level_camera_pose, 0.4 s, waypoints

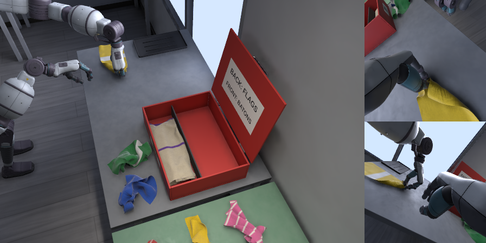R -505 1139 1197, 40 90 14, 85 -43 30, 24, tips 21 36 153, 30 80 155, 6 80 155. L -363 1229 1346, -11 94 31, -30 -33 90, 0, tips 19 -47 154, 30 -64 155, 6 -66 155. Base. Camera 1254, 0 78 63, 100 0 0
R374785549540590514585457530024t500500500i500500500m500500500 L409807587489594531470467590000t500500500i500500500m500500500 B500500500

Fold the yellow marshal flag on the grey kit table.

Rt500501500 L409807586491596525469473591018t502507499i500486500m500489500
